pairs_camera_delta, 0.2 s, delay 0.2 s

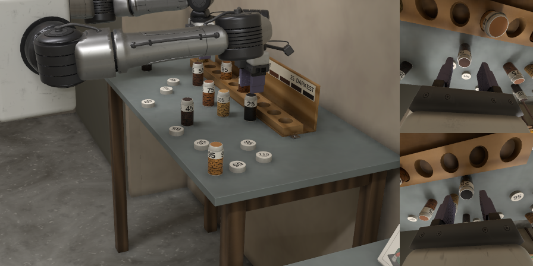R 143 -133 1754, -1 91 41, 39 38 -84, 51. L 4 -255 2008, -1 91 41, 39 38 -84, 51. Base. Camera 1518, 1 -91 -41

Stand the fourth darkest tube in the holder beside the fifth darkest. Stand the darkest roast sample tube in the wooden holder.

R: position x=+0 y=+0 z=+0 | L: position x=-8 y=+5 z=+3 rotation rx=-0.2 ry=-0.1 rz=+0.1 | base forward=+0 left=+0 turn_left=+0.0
